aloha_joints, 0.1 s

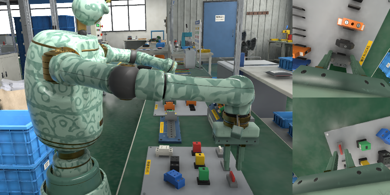R joints 98 42 -95 49 -118 100 67, 632 -419 57, -1 0 -100, -100 1 1, 21. L joints 84 65 -84 108 110 -99 -17, 473 340 21, 0 0 -100, -100 1 0, 55. Torso joints 245. Base. Camera 445 -1066 427, -7 96 -26, 100 7 -3
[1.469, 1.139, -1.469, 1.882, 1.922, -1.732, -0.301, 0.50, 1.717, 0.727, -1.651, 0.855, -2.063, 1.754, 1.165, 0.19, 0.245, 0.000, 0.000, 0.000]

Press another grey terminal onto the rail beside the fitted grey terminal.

[1.481, 1.141, -1.468, 1.888, 1.936, -1.746, -0.293, 0.41, 1.717, 0.727, -1.651, 0.855, -2.063, 1.754, 1.165, 0.19, 0.245, 0.000, 0.000, 0.000]
